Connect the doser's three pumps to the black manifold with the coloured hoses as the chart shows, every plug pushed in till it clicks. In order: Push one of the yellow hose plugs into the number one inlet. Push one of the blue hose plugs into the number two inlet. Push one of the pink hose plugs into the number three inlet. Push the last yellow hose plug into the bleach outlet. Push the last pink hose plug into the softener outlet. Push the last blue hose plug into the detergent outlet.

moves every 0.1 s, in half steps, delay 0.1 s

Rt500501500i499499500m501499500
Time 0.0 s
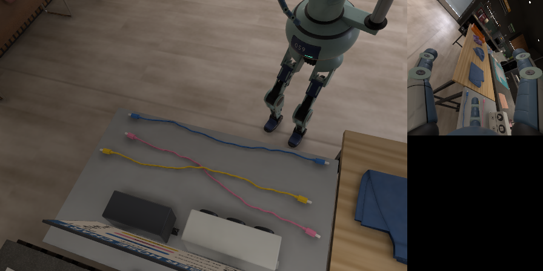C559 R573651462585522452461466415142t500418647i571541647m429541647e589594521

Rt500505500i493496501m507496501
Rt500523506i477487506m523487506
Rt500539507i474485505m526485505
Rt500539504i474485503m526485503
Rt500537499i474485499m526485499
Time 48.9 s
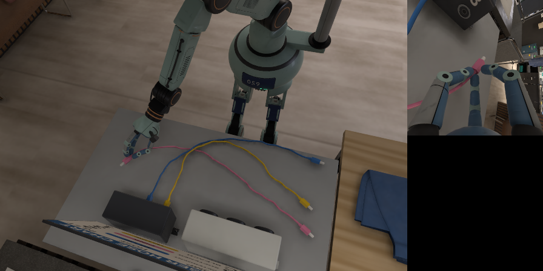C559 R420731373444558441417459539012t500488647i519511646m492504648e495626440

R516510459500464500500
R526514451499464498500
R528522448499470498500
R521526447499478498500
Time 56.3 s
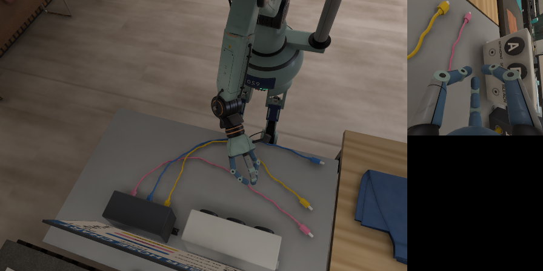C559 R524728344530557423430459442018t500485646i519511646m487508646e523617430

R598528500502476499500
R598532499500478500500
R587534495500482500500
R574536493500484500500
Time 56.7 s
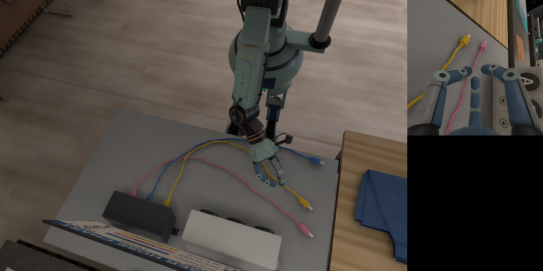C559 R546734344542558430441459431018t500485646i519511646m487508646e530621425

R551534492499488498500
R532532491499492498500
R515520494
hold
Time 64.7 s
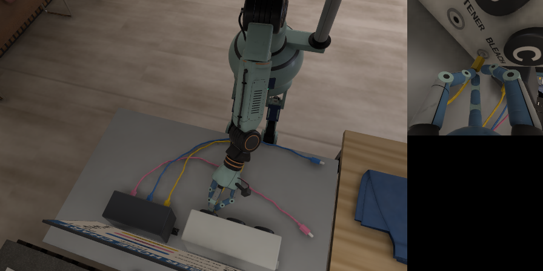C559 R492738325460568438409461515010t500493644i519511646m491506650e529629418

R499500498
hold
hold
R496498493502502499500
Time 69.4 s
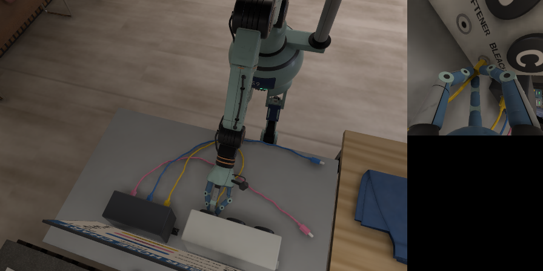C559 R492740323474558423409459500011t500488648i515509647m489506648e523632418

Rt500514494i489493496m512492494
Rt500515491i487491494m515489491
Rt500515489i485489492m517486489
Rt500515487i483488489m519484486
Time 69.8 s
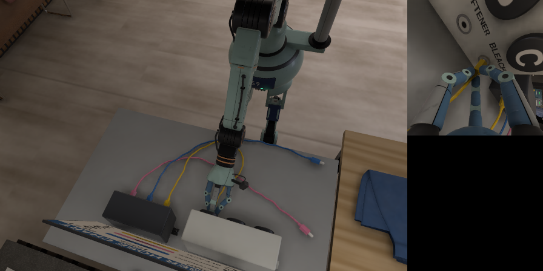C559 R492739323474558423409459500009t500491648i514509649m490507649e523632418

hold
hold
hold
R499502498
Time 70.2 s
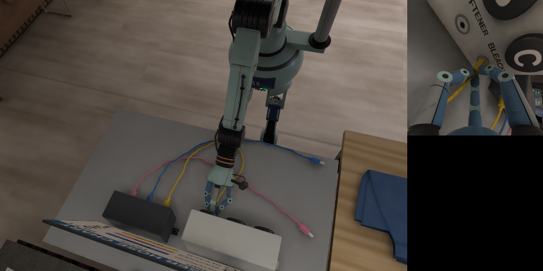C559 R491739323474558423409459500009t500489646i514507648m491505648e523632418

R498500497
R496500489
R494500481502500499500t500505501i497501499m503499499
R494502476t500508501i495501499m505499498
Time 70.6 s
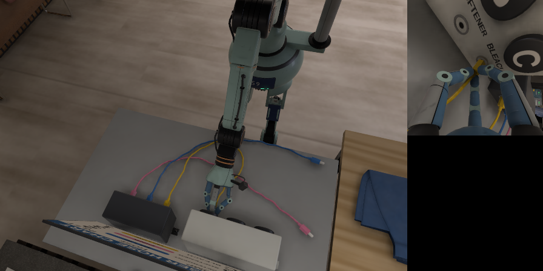C559 R491739323474558423409459500009t500488646i514506647m491504647e523632418

R493502474t500512499i494502498m508499496
R494500476t500516496i494502499m513498494
R490500474t500518492i494501498m516496492
Rt500518489i495498498m519492489
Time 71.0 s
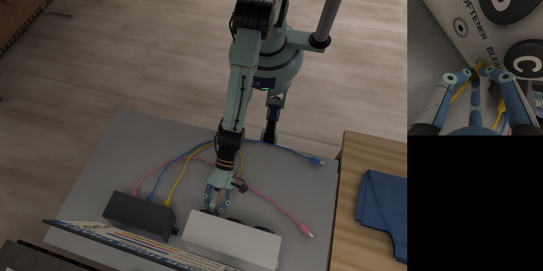C559 R491739321475559424409460499009t500491650i512509647m489507648e523633417

R488502482
R487502484
R491500487t500501496i500495500m506493497
R494500494t500502495i499492500m509490496
R497500502t500504494i499491500m512488494
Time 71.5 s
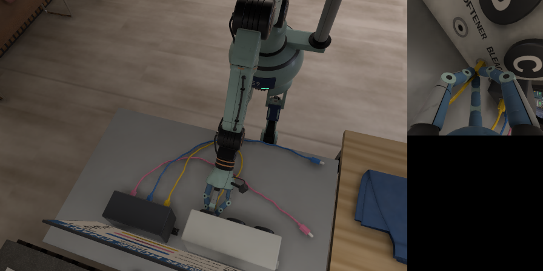C559 R491739321475559423409460499009t500491648i512509647m490508648e523633417

R501502506t500509493i498492499m516488492
R504502507t500515492i496495498m518489489
R504502507t500520492i494497496m519490487
hold
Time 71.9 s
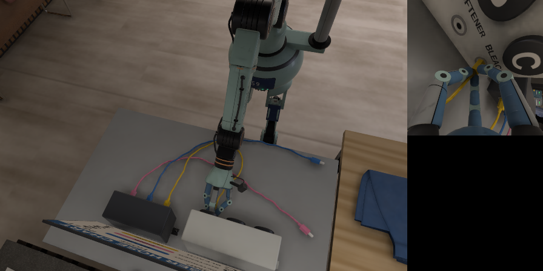C559 R490739321474558423409459500009t500487646i514505648m491504649e523632417

hold
Rt500504500i495500497m502495496
Rt500505500i492500497m502492495
Rt500506499i490499496m502489494
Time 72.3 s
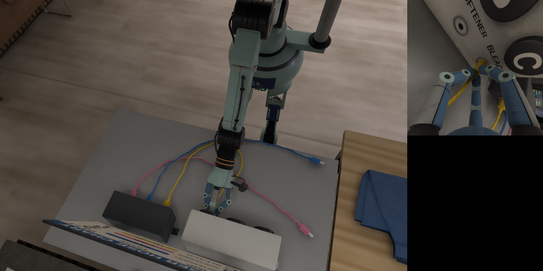C559 R491739322474558423409459500009t500490647i514507647m491508649e523632417

Rt500509497i490498496m506486492
Rt500511494i491496496m509484490
Rt500498498i499501498m505488492
Rt500492497i504504498m504489493
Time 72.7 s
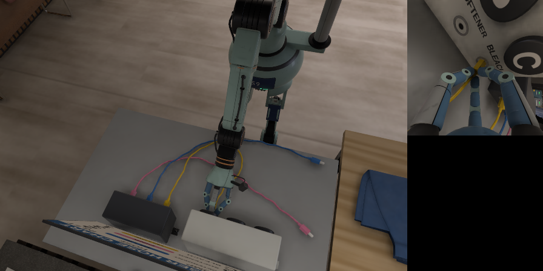C559 R491739322474558423409459500008t500490649i511508646m489506647e523632418

Rt500487497i508507498m503492494
Rt500486497i512508499m501499498
Rt500494501i505502502m499507504
Rt500503503i500498502m498514506
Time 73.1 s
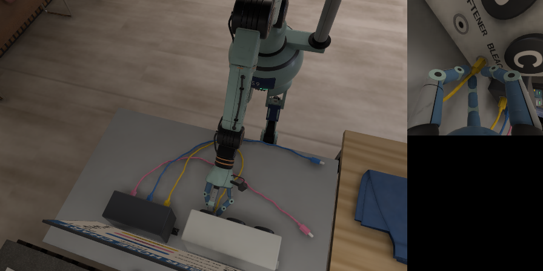C559 R491739322474559423409459500017t500479646i515512644m490499643e523632418

Rt500508503i496497502m499517506
Rt500507501i497497501m498506503
Rt500505499i499498500m498497499
Rt500503498i501499500m498493498
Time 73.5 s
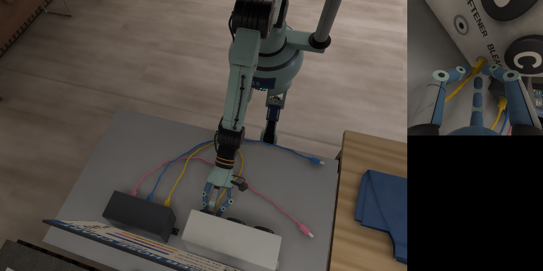C559 R491739322474559423409459500023t500481649i517512646m488515649e523632418

Rt500502499
Rt500501499m500498499
hold
R501498502
R508484510500498500500
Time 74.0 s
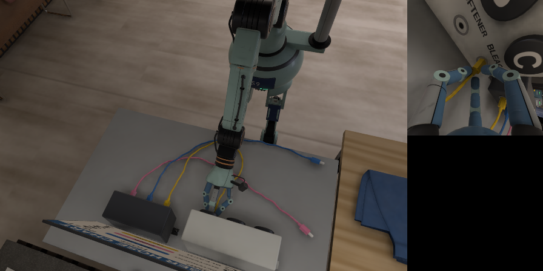C559 R491739322474559423409459500019t500484647i518511646m487508647e523632418

R516468516500494500500t500501500
R533456518497488499500
R551454513497480499500
R563458502497470499500
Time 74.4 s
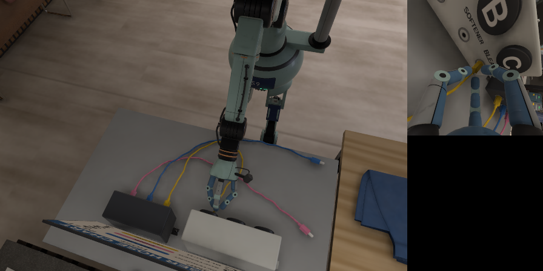C559 R497732325479558421409459494018t500485647i518511646m487508647e525626421

R567466493496466500500
R569478489496464500500
R570484486497464499500
R568490487497464499500
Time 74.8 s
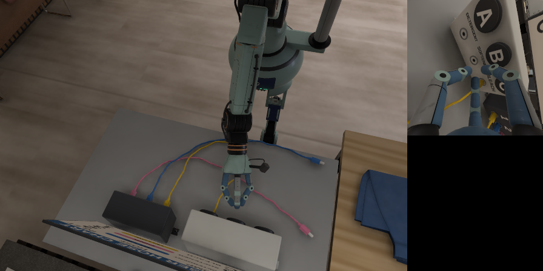C559 R512725324499555417413458473018t500485647i518511646m487508647e527621425

R568496490497462499500
R570506493499462498500
R569514496500464500500
R567520497500464500500
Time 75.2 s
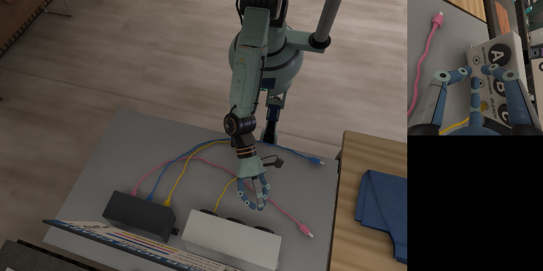C559 R526724322519555418422458454018t500485647i518511646m487508647e528622424

R568528499502464499500
R569534501502464499500
R567540502502464499500
R563544497503468501500
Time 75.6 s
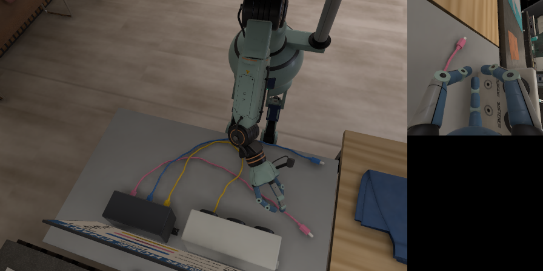C559 R543731322542555428439458432018t500485647i518511646m487508647e529628419

R555548492501474502500
R540546489500484500500
R525538491500492500500
R512520493
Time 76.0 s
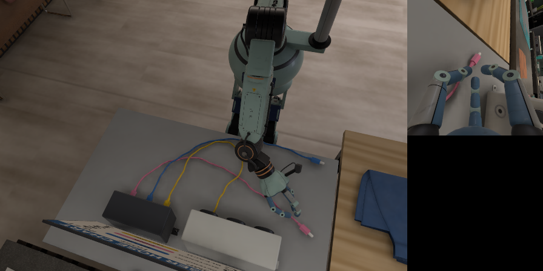C559 R554741321553557437452459423018t500485647i518511646m487508647e531637413

R503506498
hold
hold
hold
R508506486499498498500
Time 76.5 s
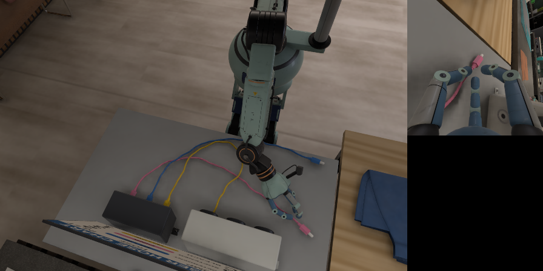C559 R555743320553557437452459423018t500485647i518511646m487508647e531639411

R516512475499496498500
R518518474
R515520478500498500500
R510520485
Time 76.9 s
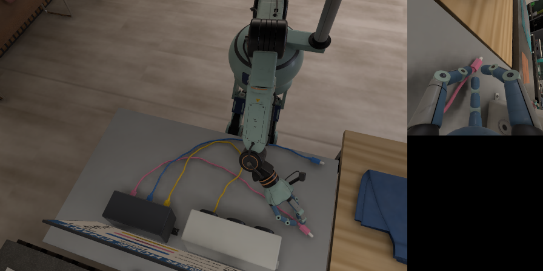C559 R558745316555556438453459422018t500485647i518511646m487508647e532643409

R505516493
R503510496
hold
Rt500499500m499500500
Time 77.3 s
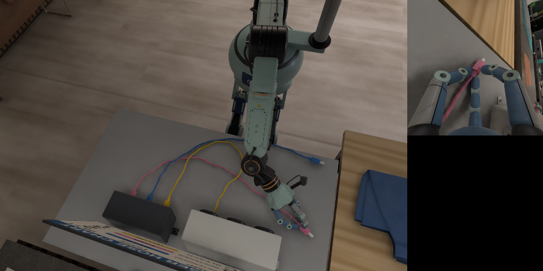C559 R559748314555556438454459421018t500485646i518511646m487508647e533647407

Rt500498500
Rt500497500
Rt500497501m498499500
Rt500496502m497499500
Rt500496503
hold
R502500499t500497503m497500501
R502500499
R502500499
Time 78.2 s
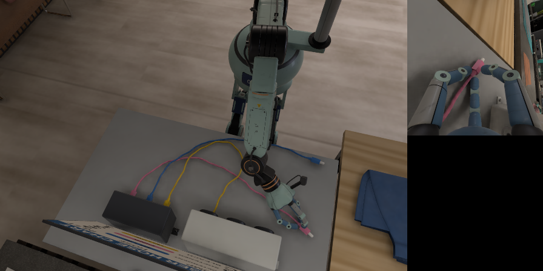C559 R559748314555556438454459422019t500484648i518511646m485507646e533647407

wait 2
Rt500514496m512496500
Rt500521493
hold
Rt500515493
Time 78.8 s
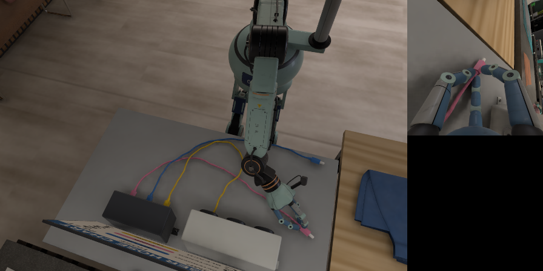C559 R559748314555556438454459421012t500492647i518511646m489509649e533647407

Rt500508495
Rt500500498
Rt500493501
Rt500487502
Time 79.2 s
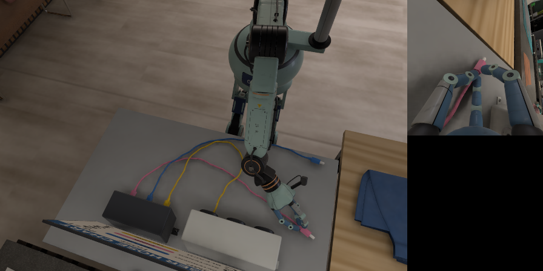C559 R559748314555556438454459422009t500498644i518511646m489510650e533647407

hold
Rt500499502
Rt500505502
Rt500509501
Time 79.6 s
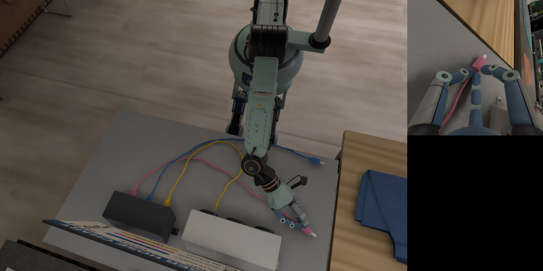C559 R559748314555556438454459422010t500489647i518511646m496505647e533647407

Rt500510500
Rt500510498
Rt500507496
Rt500503493
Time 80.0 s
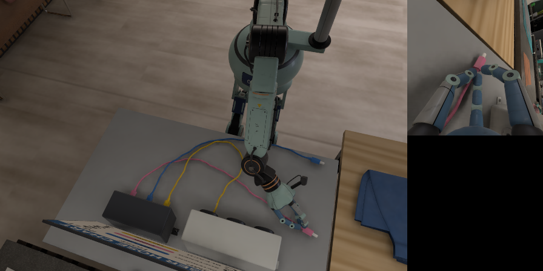C559 R559748314555556438454459422007t500496649i518511646m495509648e533647407

R499496498t500492496
R497480499500502500500
R495462503501506502500t500497502
R488450507503518501500
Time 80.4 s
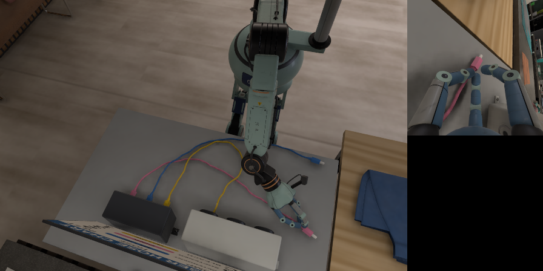C559 R559745314554556437453459422009t500490644i518511646m496504647e533646408

R483450510503524501500
R486470508501516502500
R495492503
hold
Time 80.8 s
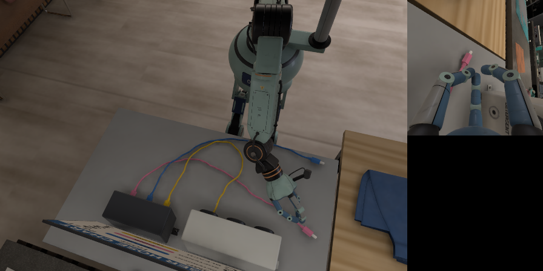C559 R556737315546557432444459428008t500491646i518511646m496504647e535635413

hold
hold
Rt500493500m491503499
hold
hold
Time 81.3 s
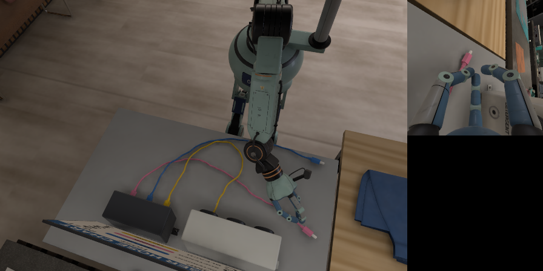C559 R556737315546557432444459428009t500490646i518511646m495505647e535635413

hold
hold
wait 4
R506512494500490500500
R513526490499480498500
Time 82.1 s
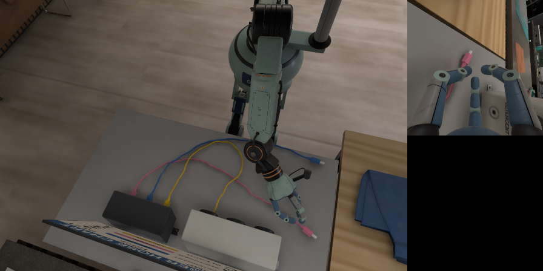C559 R556737315546557432444459428018t500484646i518511646m487508646e535635413

R514532488499476498500
R514532488499476498500
R511532491499482498500
R509528495500488500500
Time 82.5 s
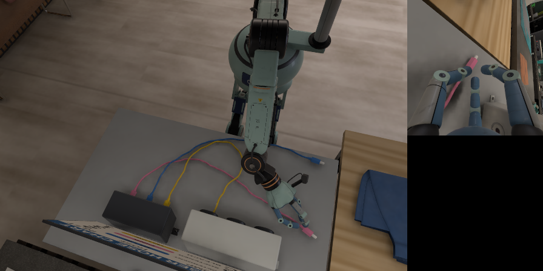C559 R559743313557556440456459420018t500484646i518511646m487508646e533645408

R507522496500492500500
R505516497
R501508497500498500500
R500504500
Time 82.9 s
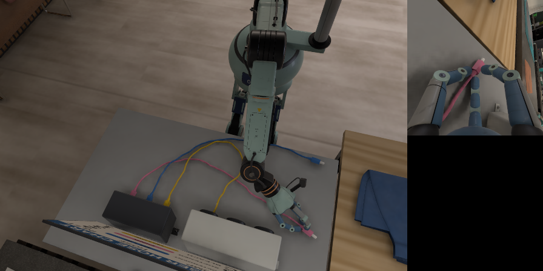C559 R561748312561556444461459417018t500484646i518511646m487508646e532651406

hold
Rt500499501
Rt500498502m498500501
hold
Rt500497502m497500502
Rt500496501
Rt500495501m497500501
R502500499
R503498498m496500500
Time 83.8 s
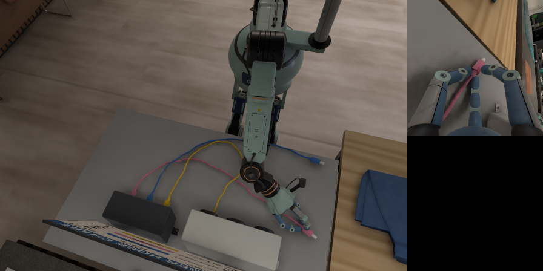C559 R561748312561556444462459417018t500485647i518511646m487508647e532651406

Rt500496500
hold
hold
hold
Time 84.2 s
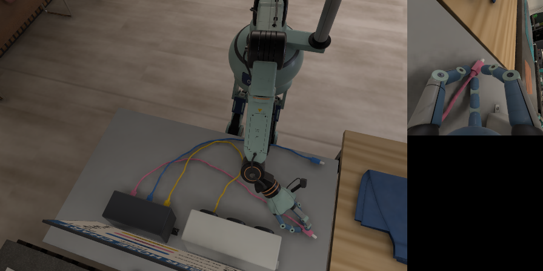C559 R561748312561556444462459417022t500481647i518511646m485508647e532651406

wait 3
R500502500
hold
hold
Rt500517499m512495500
Rt500516500
R500502500
Rm507494498
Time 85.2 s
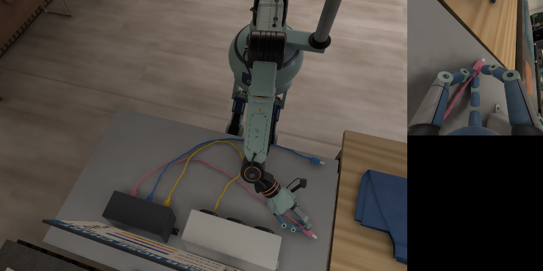C559 R561748312561556444462459417013t500490648i518511646m489508649e532651406

Rm507492496
Rt500505498
hold
hold
hold
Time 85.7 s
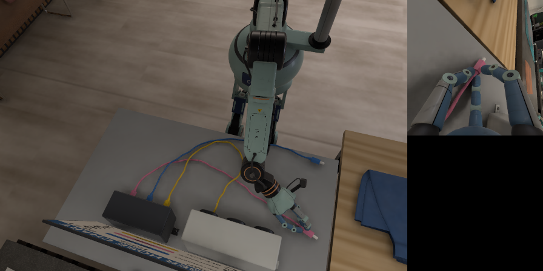C559 R561748312561556444462459417013t500491649i518511646m490508650e532651406

R498482501500502500500
R495462503500506500500
R488450507498516501500
R479448512500524500500
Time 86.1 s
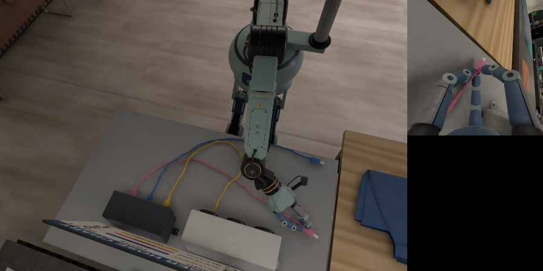C559 R560743312559556442459459419013t500491649i518511646m490508650e532647407

R472458516500532500500
R470474516500536500500
R469484515500536500500
R467488514501538502500
